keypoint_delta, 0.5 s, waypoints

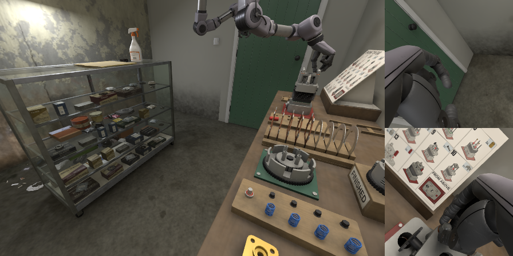R 663 111 892, -1 100 1, 96 1 -29, 6, tips 14 35 124, 21 57 126, 5 54 124, -12 42 56, -28 39 51. L 425 -54 1535, 0 100 0, -94 0 -33, 13, tips 15 -27 109, 23 -66 110, 5 -43 74, -11 -40 66, -27 -37 59. Base. Camera 1143, 0 46 89, 100 -1 0

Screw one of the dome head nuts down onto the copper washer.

R500500503524501509478500484t504520493i499487495m500493497r500500500l500501499 L500500500496500499504500502t500500499i500500500m500500500r500500500l500500500 B500500500
